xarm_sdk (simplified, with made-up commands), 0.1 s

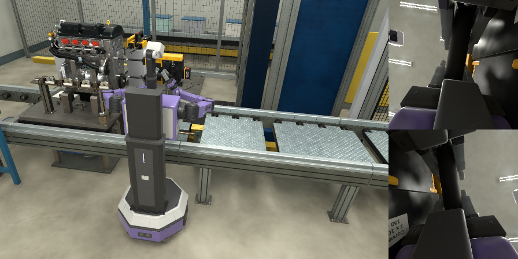R 547 44 544, -3 55 84, -100 1 -5, 37. L 544 102 548, -11 -49 87, 99 0 12, 38. Base. Camera -1453 -454 1247, 85 10 -51, 14 -99 4
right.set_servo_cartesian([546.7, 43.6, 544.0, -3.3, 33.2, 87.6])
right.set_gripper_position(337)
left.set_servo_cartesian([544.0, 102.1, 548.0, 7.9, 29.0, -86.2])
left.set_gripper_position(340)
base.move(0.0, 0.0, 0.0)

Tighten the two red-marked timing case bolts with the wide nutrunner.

right.set_servo_cartesian([540.8, 46.4, 558.1, -9.5, 34.1, 83.6])
right.set_gripper_position(247)
left.set_servo_cartesian([534.1, 101.4, 559.5, 9.9, 30.5, -86.0])
left.set_gripper_position(0)
